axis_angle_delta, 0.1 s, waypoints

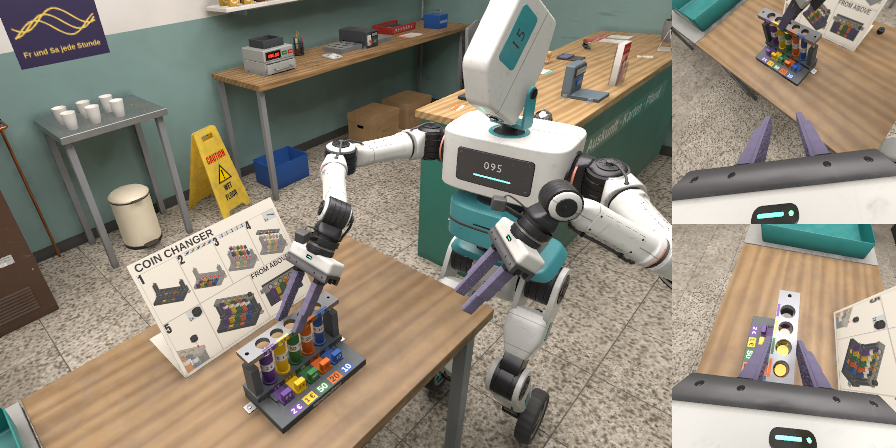R 734 -180 164, 60 -6 -80, -10 -99 0, 45. L 528 128 245, 39 -43 -82, -75 -66 -1, 45. Base. Camera 1215 419 878, -63 -57 -53, -64 76 -6

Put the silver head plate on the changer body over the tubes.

right position: -0.1 0.0 -0.4; rotation: -0.12 0.21 0.97 0.4; gripper: 3.5
left position: 0.0 0.0 0.1; rotation: 0.42 0.26 -0.87 0.1
base: 0.0 0.0 0.0
